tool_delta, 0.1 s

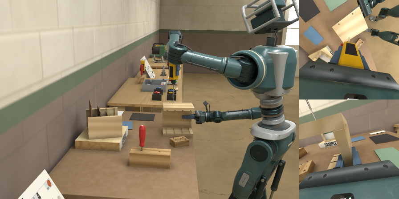R 223 588 1837, -100 -1 1, 1 1 100, 18. L 143 300 1748, 1 100 0, 70 -1 -71, 42. Base. Camera 680, 0 25 97, 100 -1 0

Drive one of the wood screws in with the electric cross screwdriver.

R501500500500501501482 L529456502501500500490 B500500500
